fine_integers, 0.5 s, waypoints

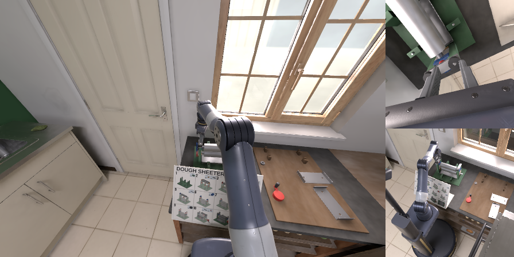R 638 165 244, 0 0 -100, -97 24 0, 37. Base. Camera 27 163 798, 78 8 -61, 10 -99 0
63808,16481,24439,19390,-24649,-8,3720,0,0,0

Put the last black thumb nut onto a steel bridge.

68252,4500,24965,26009,-17588,-96,3720,-4,-4,-2
